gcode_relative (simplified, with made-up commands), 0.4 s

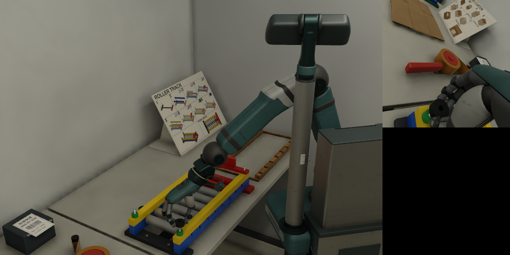R -2 518 124, -4 3 -100, -3 100 3, 22, tips 16 28 124, 24 66 125, 6 63 124. Base. Camera -1142 654 955, 90 -14 -41, -17 -99 -2

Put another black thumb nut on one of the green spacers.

G91 G1 X0.1 Y0.0 Z-8.6 A0.3 B0.4 C-0.2 S7.2
